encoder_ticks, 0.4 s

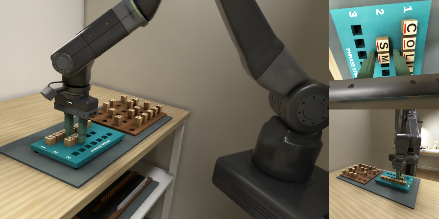R joints -57 53 78 0 49 113, 418 425 49, 0 0 -100, 84 55 0, 33. Torso joints 470. Base. Camera -258 613 403, 77 -54 -34, -53 -84 13
1404,2651,2940,2048,2600,3336,33,470,0,0,2048

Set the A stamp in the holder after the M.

1406,2623,2938,2049,2631,3334,33,470,0,0,2048
